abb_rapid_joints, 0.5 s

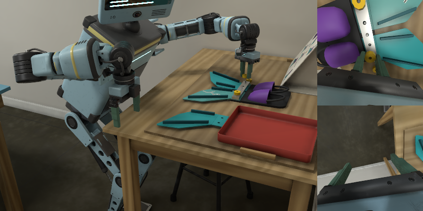R joints 33 108 13 113 113 -97 26, 384 -458 169, 0 0 -100, 0 100 0, 110. L joints 133 40 -95 83 -82 93 107, 590 257 87, 1 -1 -100, -90 43 -1, 29. Torso joints 348. Base. Camera 963 -1298 703, -43 79 -44, 88 47 -3
T_ROB_R: MoveAbsJ [33.5,108.1,13.1,112.8,112.8,-96.5,25.9], vmax, fine, tool0;
T_ROB_R: g_MoveTo 110.0;
T_ROB_L: MoveAbsJ [132.5,40.3,-94.5,82.9,-81.6,93.0,107.3], vmax, fine, tool0;
T_ROB_L: g_MoveTo 28.5;
Set_torso [347.7];
Set_base [0.0,0.0,0.0];

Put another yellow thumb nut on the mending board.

T_ROB_R: MoveAbsJ [33.5,108.2,13.2,112.8,112.9,-96.6,25.8], vmax, fine, tool0;
T_ROB_L: MoveAbsJ [131.8,43.6,-94.3,74.2,-83.4,94.3,41.6], vmax, fine, tool0;
T_ROB_L: g_MoveTo 0.1;
Set_base [0.1,-0.1,0.0];
